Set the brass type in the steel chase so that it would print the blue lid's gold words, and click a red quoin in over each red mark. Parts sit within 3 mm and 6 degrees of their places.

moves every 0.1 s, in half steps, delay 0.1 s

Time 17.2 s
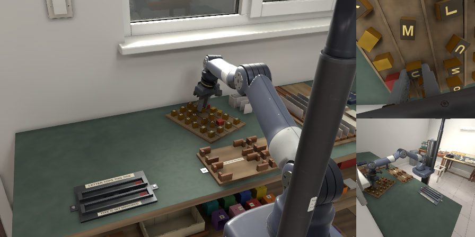C531 R530676572486598515425499434023e559602483

R486432477500504500500
R468434453500510500500
R447456427500518500500
R432480406500528500500
R426494397500534500500
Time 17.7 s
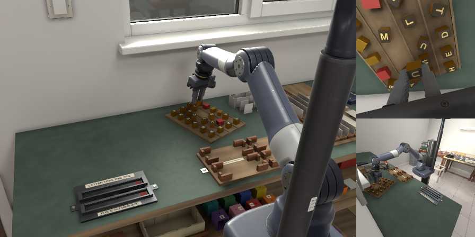C531 R521662560488598517419500442023e557586475

R426496397500536500500
R428498398500540500500
R428498398499544502500
R426498397499546502500
R426498397497548501500
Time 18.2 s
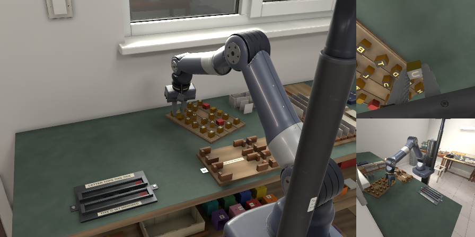C531 R501662532495598521403500476023e546570457

R428498398499550502500
R428498398499550502500
R429498396499552502500
R428498398500552500500
R427498395500552500500
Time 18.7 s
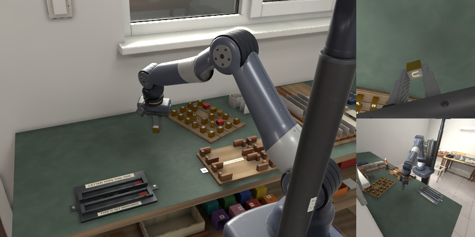C531 R481662504505598521403500523023e535566443

R426498397499552502500
R428498398499550502500
R430498399499550502500
R430498399499548502500
R430498399499544502500
